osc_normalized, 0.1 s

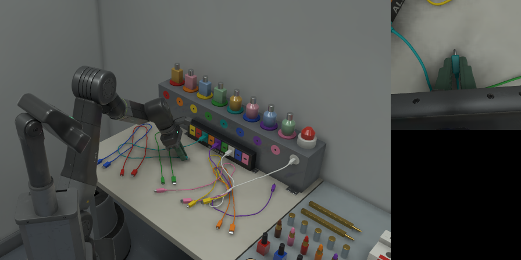R 408 -421 16, -13 -40 -91, -95 31 0, 11. Base. Camera -969 -167 1068, 81 -18 -55, -20 -98 2

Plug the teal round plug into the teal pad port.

[0.003, 0.016, 0.054, 0.000, 0.000, 0.000, 1.00, 0.000, 0.000, 0.000]
